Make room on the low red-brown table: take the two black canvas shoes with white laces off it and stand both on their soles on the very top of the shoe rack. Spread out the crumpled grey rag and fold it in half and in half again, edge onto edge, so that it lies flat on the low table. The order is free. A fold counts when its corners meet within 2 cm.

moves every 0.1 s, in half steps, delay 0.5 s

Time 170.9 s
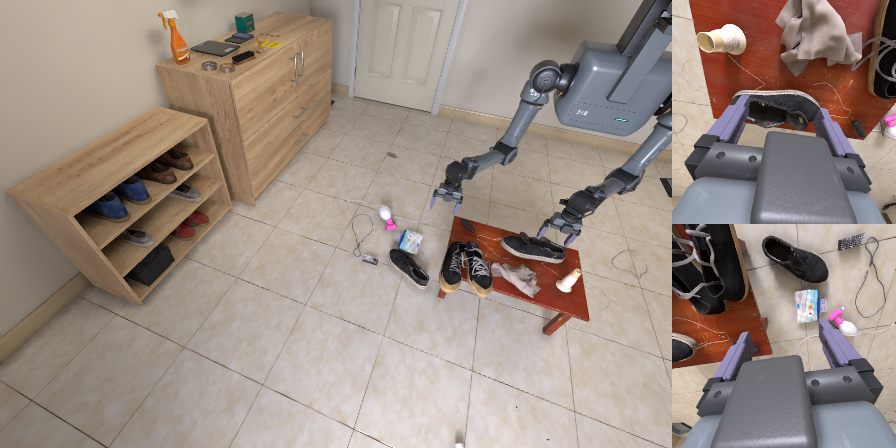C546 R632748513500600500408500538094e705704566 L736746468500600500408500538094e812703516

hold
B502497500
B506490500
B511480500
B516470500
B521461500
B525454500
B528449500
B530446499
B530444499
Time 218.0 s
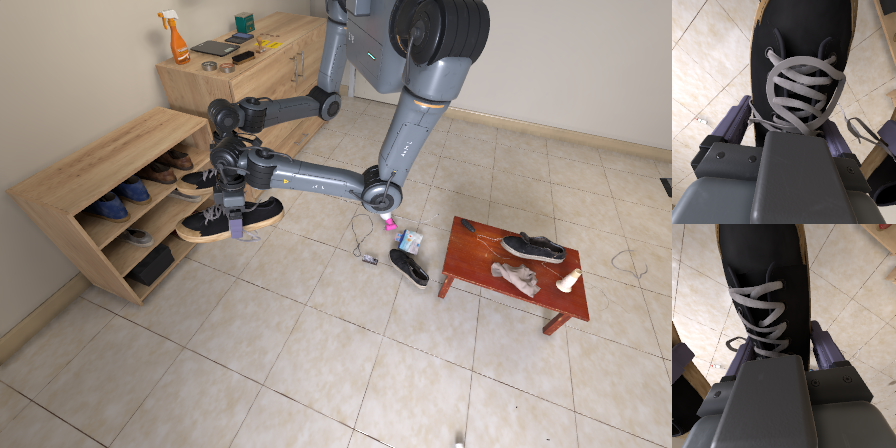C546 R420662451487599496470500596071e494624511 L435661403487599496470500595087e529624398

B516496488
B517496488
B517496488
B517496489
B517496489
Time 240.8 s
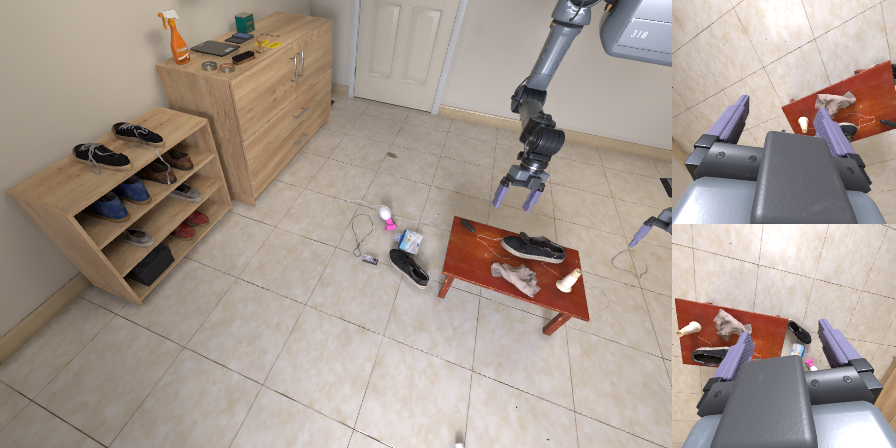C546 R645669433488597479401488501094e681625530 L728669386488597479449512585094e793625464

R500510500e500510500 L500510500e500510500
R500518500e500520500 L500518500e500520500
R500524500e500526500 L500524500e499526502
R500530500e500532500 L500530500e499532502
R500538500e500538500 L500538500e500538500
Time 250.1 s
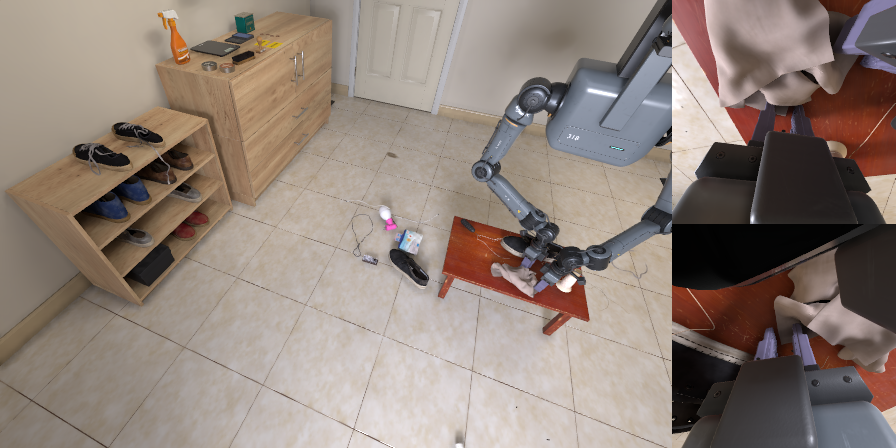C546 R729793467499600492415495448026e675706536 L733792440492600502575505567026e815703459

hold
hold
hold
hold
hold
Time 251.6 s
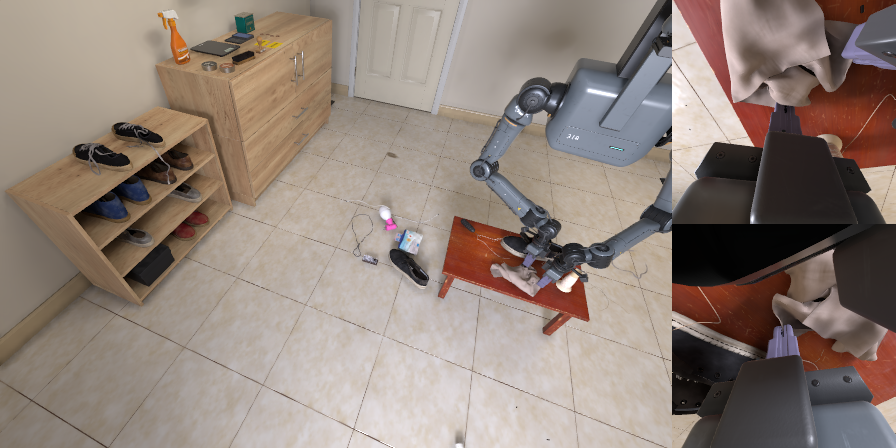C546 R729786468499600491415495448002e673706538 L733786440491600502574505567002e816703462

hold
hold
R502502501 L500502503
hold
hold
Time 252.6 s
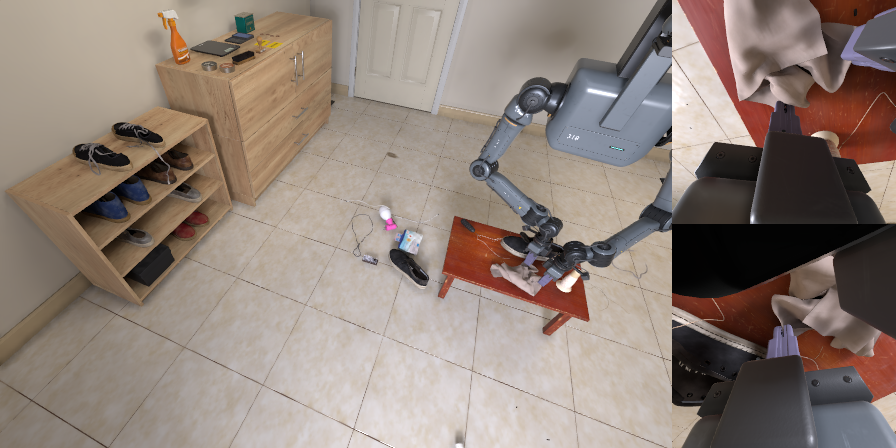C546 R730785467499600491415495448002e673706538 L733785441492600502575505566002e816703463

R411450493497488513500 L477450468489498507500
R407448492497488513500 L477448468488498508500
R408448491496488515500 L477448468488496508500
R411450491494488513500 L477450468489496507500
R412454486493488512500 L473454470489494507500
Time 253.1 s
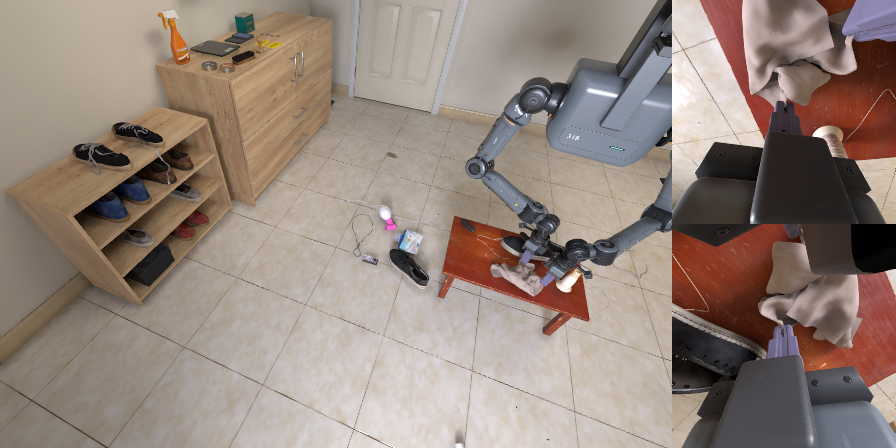C546 R718779466494599489418489444002e665704541 L731779437488599496574511567002e817703462

R411460485494488510500 L469458471488492505500
R412464481494486510500 L467462474488492505500
R416466476494486510500 L465466476489490507500
R418470473494486508500 L464472480492488506500
R418474473492486506500 L460474482492488506500
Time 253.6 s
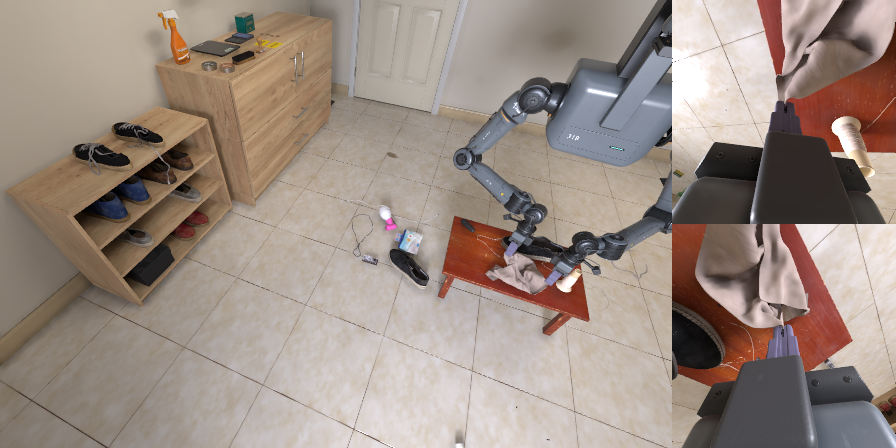C546 R693764464484597482427476436002e653699548 L724764428482597485570523568002e816703459

R420478471492486506500 L456476484492486506500
R418478470492486506500 L456478484493484505500
R419478469492484506500 L455480483493484505500
R419478469492484506500 L456480484492486506500
R418480470493486505500 L456480484492486506500
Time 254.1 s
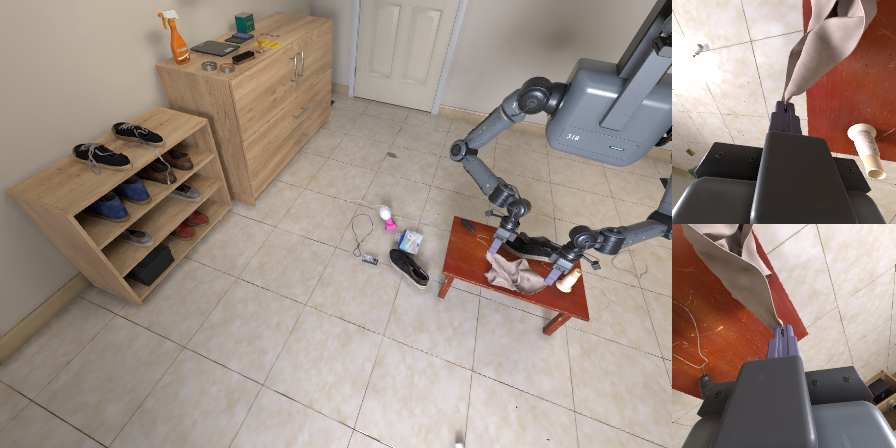C546 R669755457480594474439467428002e652696557 L714755422479594474561534572002e812702450

R419480469493486505500 L456480484493484505500
R419480469492486506500e494504474 L456478484493484505500
R418480470492486506500e481500473 L455480485493486505500
R425486474493486505500e470494477 L459486486493486505500
R436496477495486503500 L464496490493488505500
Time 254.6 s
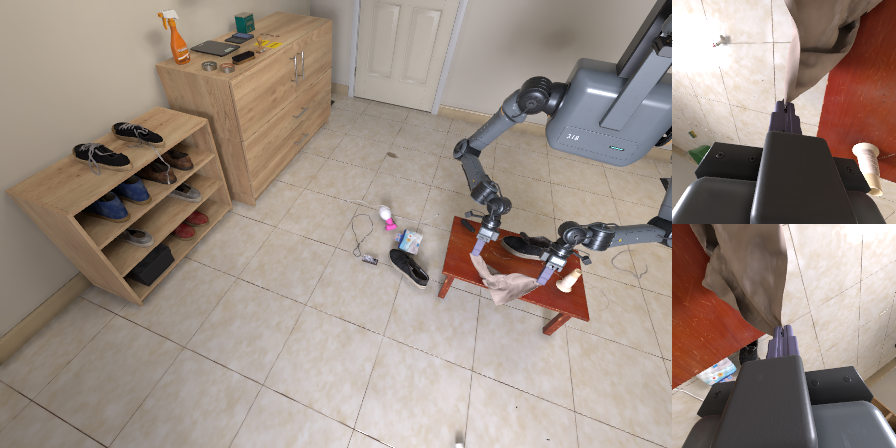C546 R646750449479591464452459423002e658699556 L701750417479591464548542577002e803700439

R458522488497490503500 L479524498497492503500
R479550500 L492552506500494500500
R500572513503498500500 L504572514504498498500
R510584519504500498500 L509582518506500500500
R510582522505500497500 L510582522506500500500
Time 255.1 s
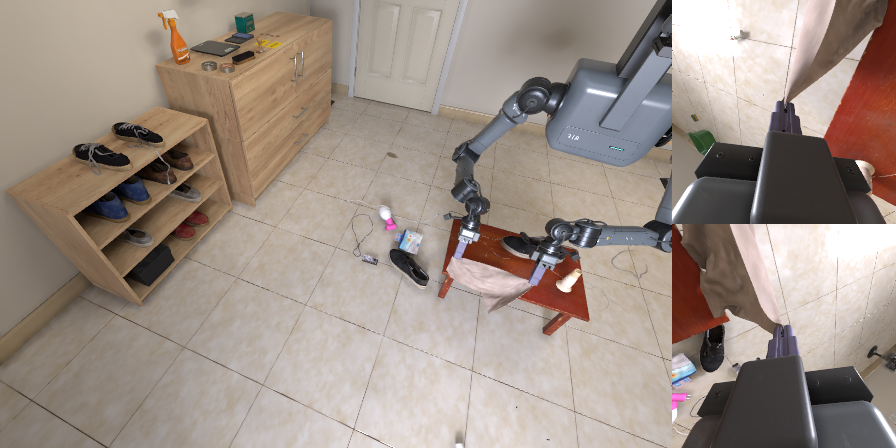C546 R626746441481588456464452420002e652698549 L690746413480587455536549580002e791697431

R511576525505500497500 L511576525505500497500
R513566532506500500500 L513566532507500498500
R516558543507500498500 L516558543507500498500
R523550553508500496500e515500526 L523550553508500496500
R528542563508500496500 L525542563508500496500
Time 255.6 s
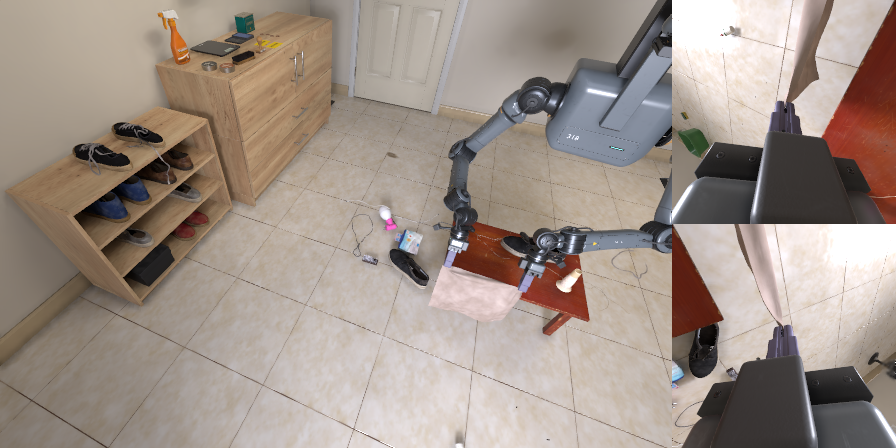C546 R624765444483589458466454418002e649697551 L690765417482589458534546582002e787696430

R530532567508500496500 L530532567508500496500
R529526569508500496500 L530526570508500496500
R527520570508500496500 L529520569508500496500
R529514571508500496500 L529514571508500496500
R529510574510500495500 L529510574510500495500
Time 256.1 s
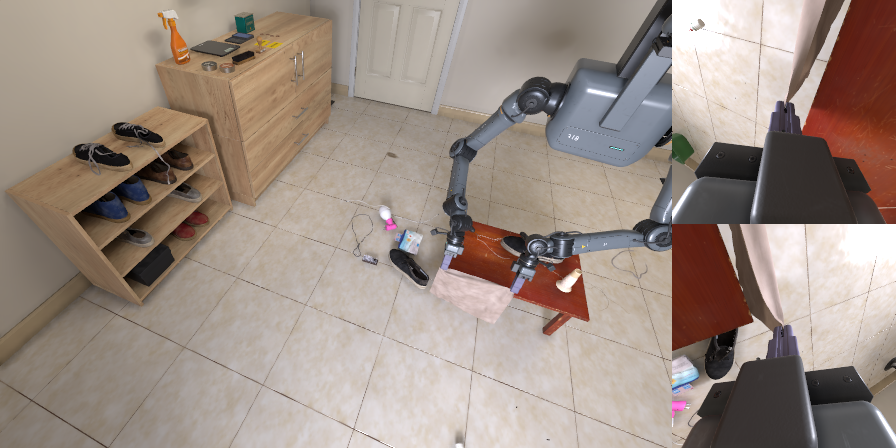C546 R629780456485592464464461415002e652696557 L695780429485592464535539585002e787699436

R531506575511500496500 L532506574510500495500
R532502574510500498500e513476547 L529500574510500498500
R532498571508500496500 L530498573508500496500
R530494567508500496500 L530494570508500496500
R525490566508500496500 L525490566508500496500
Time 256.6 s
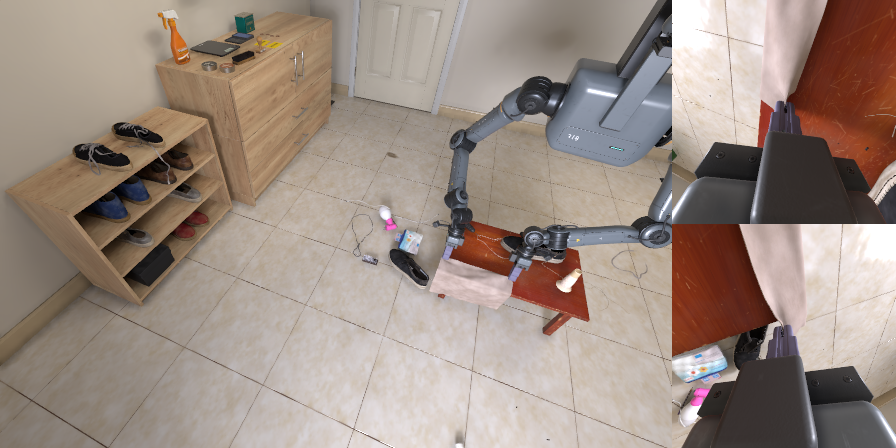C546 R637785476488595471463469412002e654691570 L703786449488595471536531588002e791702442

R524486562508500496500 L525486560508500496500
R523484559508498496500 L523484559508500496500
R523480556508500496500 L525480555507500495500
R521478552507500498500 L523478551505500497500
R518480544505500497500e504472529 L518480544507500498500
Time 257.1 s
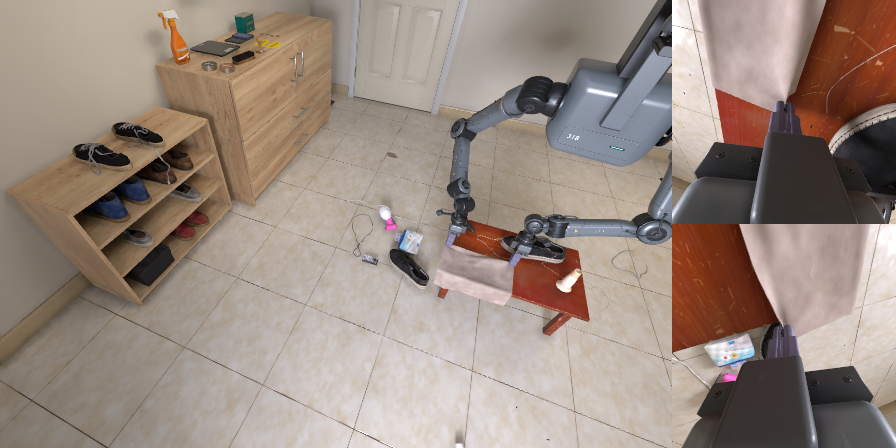C546 R646784496491597479462477410002e656684583 L711784469491597479537523590002e796703448

R516484534504500498500 L514484536
R512488523504500498500 L511488525504500498500
R507494514 L505492512
hold
hold
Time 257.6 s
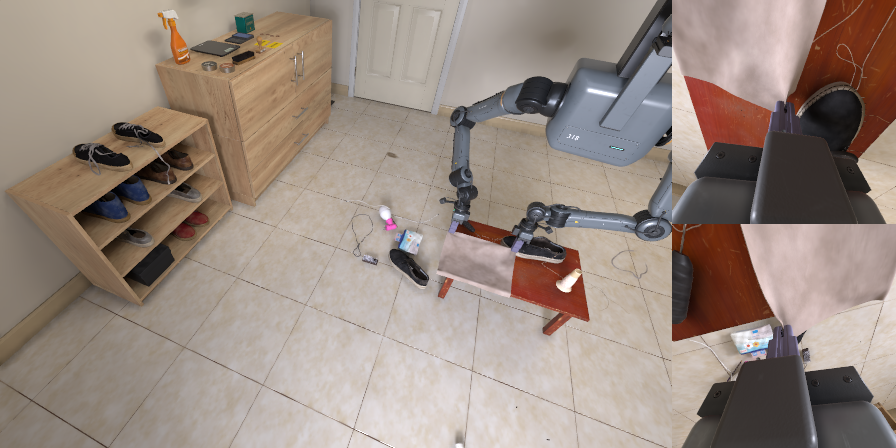C546 R652779511494599486462484409002e655674592 L718779484494599486538515591002e801704453

R500500500 L500500500
hold
hold
hold
hold
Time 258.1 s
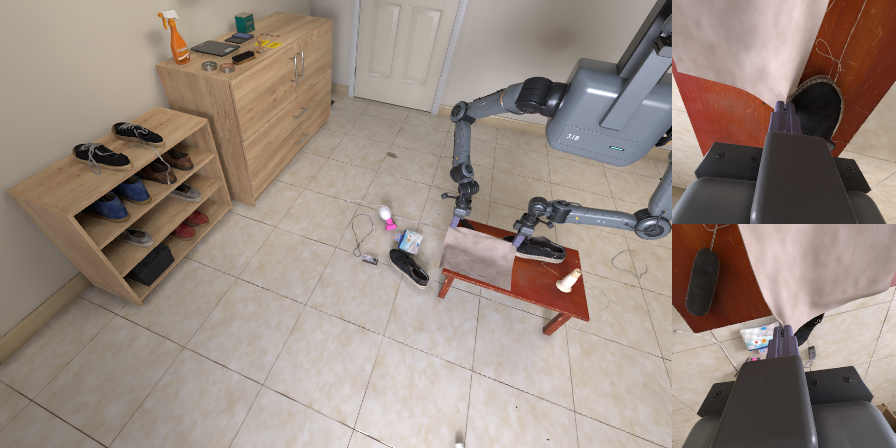C546 R653777514495599487462486409002e655672594 L719777487495599487538514591002e801705454

R495494493 L496494492
R492486485 L493486484
R486474470500502500500 L487476468
R481466458 L482466453500502500500
R475466445503502500500 L475464442501502498500
R472468440504500498500 L473468438
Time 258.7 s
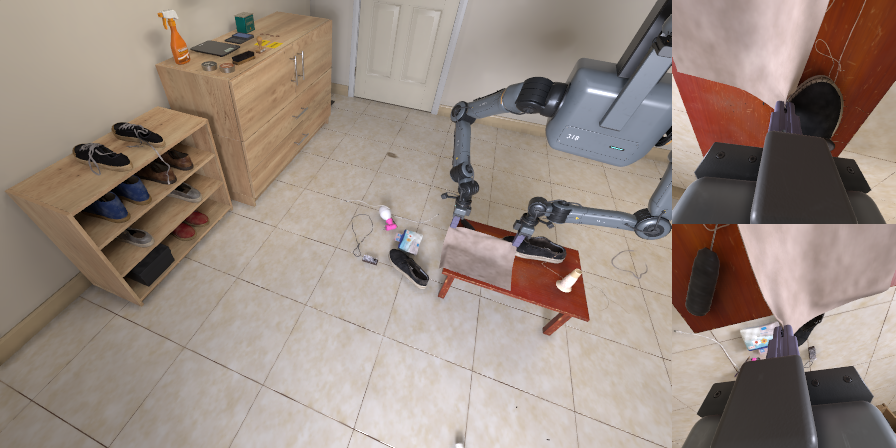C546 R653777515495599487462486409002e655672594 L719777487495599487538514591002e802705454

R471476439505500497500 L472476437504500498500
R472490440508500496500 L472488437508500496500
R474510444512500495500 L475510442510500495500
R480528449515500494500e460534401 L477528449512500495500
R480538452516500493500e448516404 L479538451514500493500
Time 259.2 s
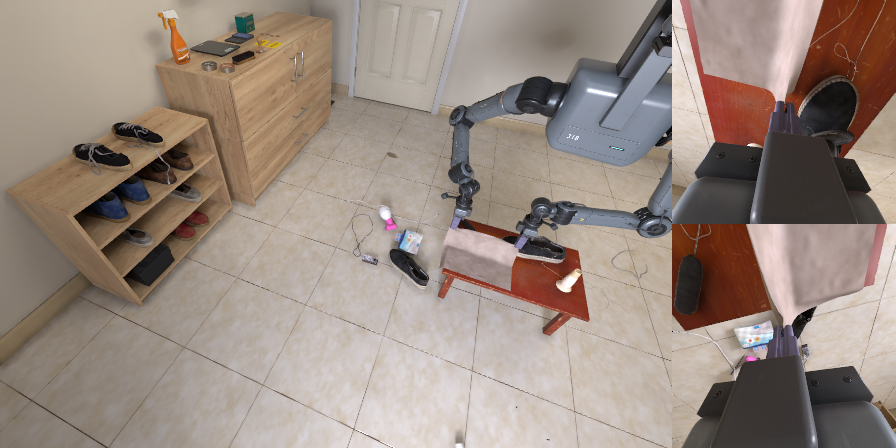C546 R648769504495599488461487409002e653680586 L714769476495599489539512591002e804705459

R478540455515500494500e451506409 L481542455514500493500
R482540459514500493500e457500417 L481540460512500495500
R484540463512500495500e467498425 L483540465511500496500
R486540467510500495500e484504432 L487540466511500496500
R487538468508500496500 L487538466508500496500
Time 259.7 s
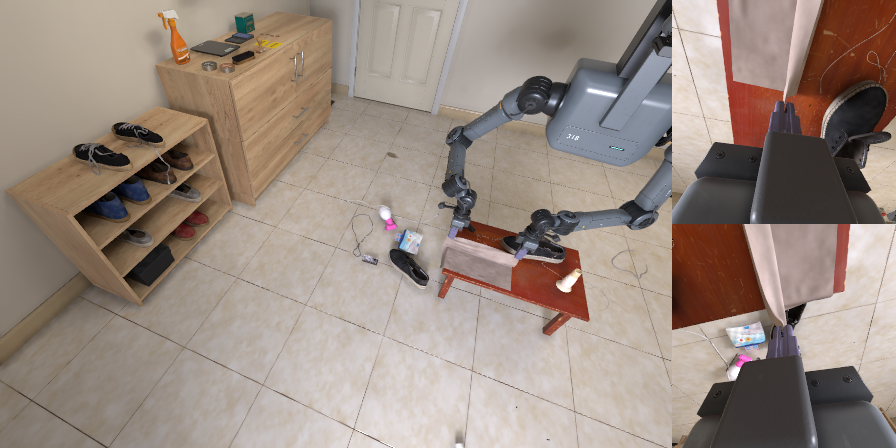C546 R642771488499600498460498408002e644690561 L708771460500600498539502592002e795707471

R487538468508498496500 L486536467508500496500
R487536468508498496500 L486534470508500496500
R489528473507500498500 L488528474507498498500
R491520482504500498500 L491520482504500498500
R495510493 L498510493
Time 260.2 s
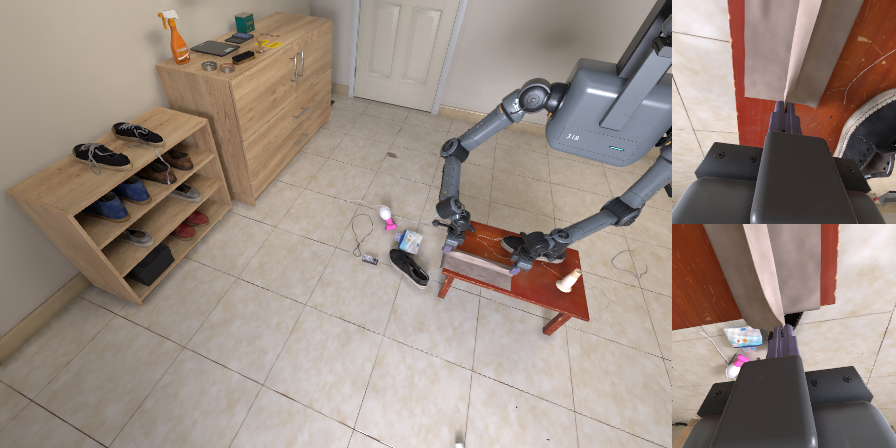C546 R637782477505599510460511409002e637691540 L703782449504599510540489591002e782706471

R502504501
hold
hold
hold
hold
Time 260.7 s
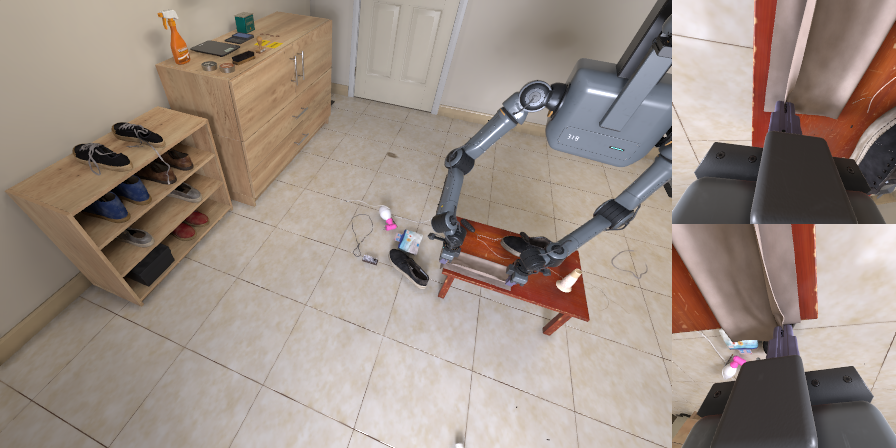C546 R633790470507598516461517409002e639692527 L700790442507598516539483590002e773705466

R497498497 L500500497
L500500497
hold
hold
hold
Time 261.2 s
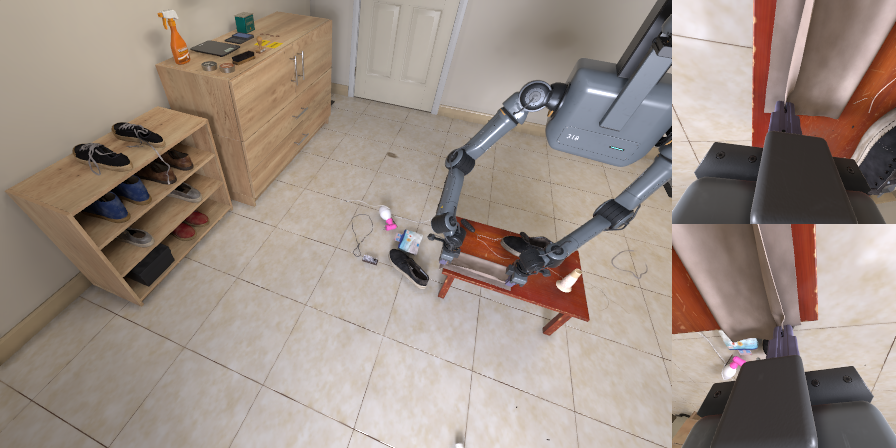C546 R634790471507599516462517409002e639692528 L700790442507598516539483590002e773705466

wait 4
Re487490494
Re473480488
Re470476485
R498498499e472476487
R503500500e466470482
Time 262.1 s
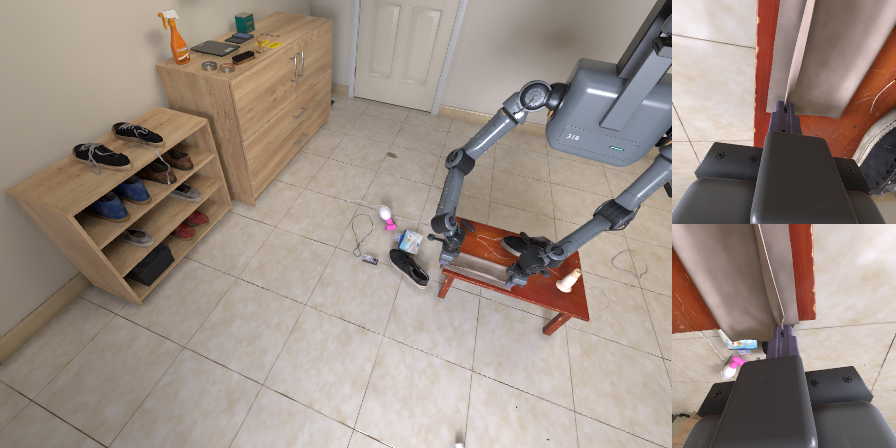C546 R633790470507599516461517409002e639692527 L700790442507598516539483590002e773705466

Re470472483
Re474476484
Re480480486
hold
hold
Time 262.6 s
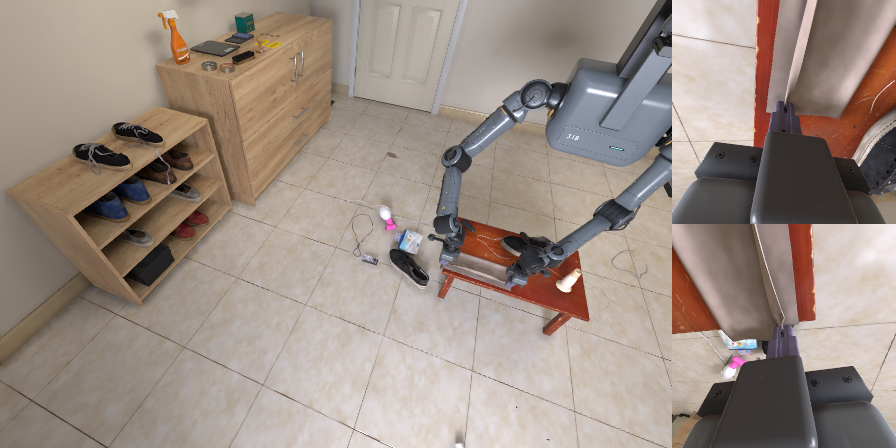C546 R633790470507599516462517409002e631686524 L700790442507598516539483590002e773704466

hold
hold
hold
Re491488489
Re481478482
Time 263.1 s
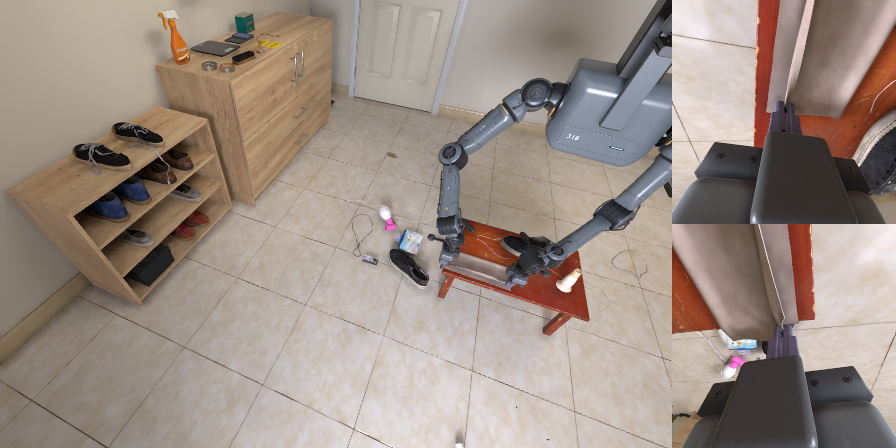C546 R634790470507599516461517409002e627682522 L700790442507598516539483590002e773704466

Re480474480
Re483476480
Re484476479
Re484476479
Re485476477
Re490478478
hold
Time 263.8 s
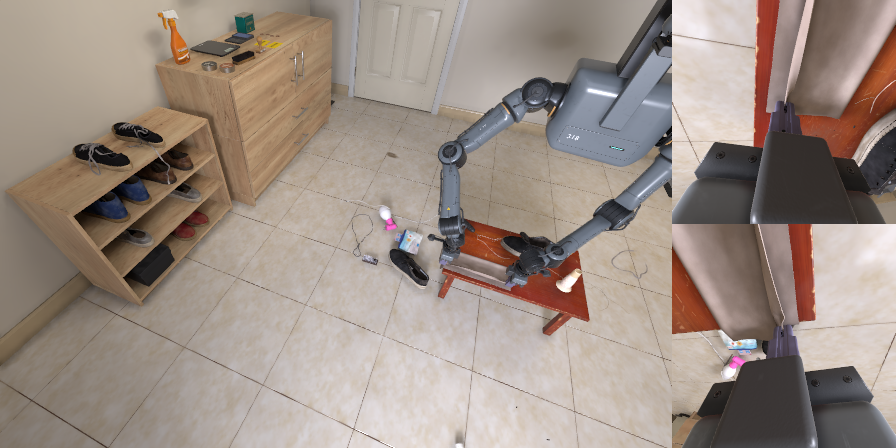C546 R634790470507599516462517409002e623677518 L700790442507598516539483590002e773704466

R500500500
hold
hold
hold
hold
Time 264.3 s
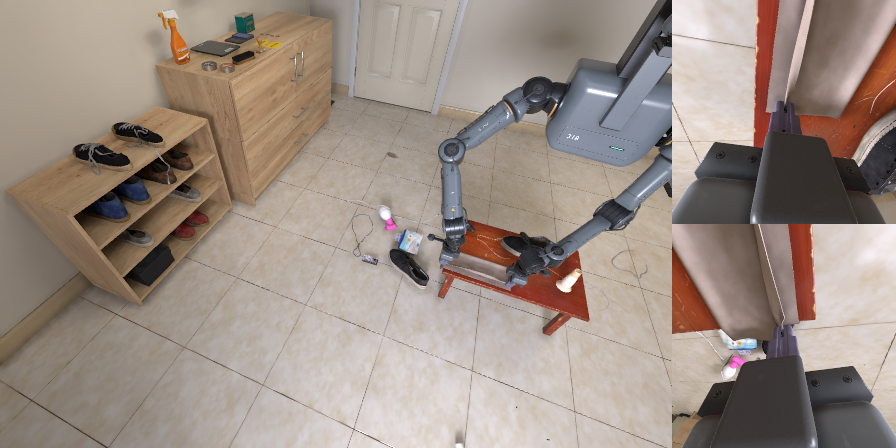C546 R633790470507599516462517409002e620671513 L700790442507598516539483590002e773704466

R500500500502500501516 L500500500500500500516
R500500500 L500500500
hold
hold
hold
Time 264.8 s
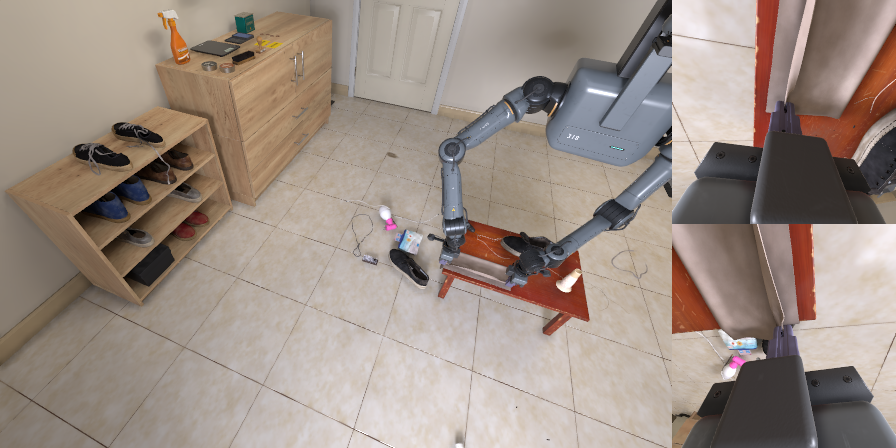C546 R633790470507599516461517409002e620671513 L700790442507598516539483590002e773704466

hold
hold
R498494499 L500494497
R500486497 L500486497
R498472496498502499500 L501472496500498500500
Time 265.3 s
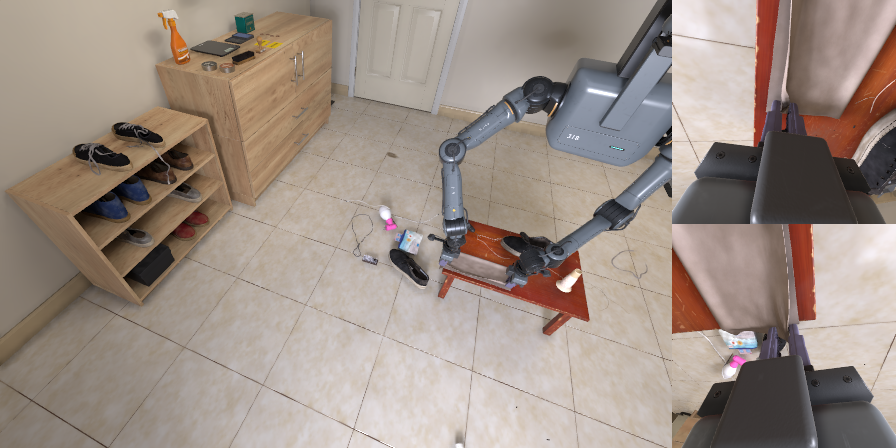C546 R633790470507598516461518409018e620671513 L700790442507598516539483590018e773704466

R495460496500504497528 L501458493
R492464501502510494500 L510458488496496502500
R493476505502520488500 L524466484492492504500
R495488512503526484500 L537474481492488504500
R496494515504528483500 L542476481492488504500
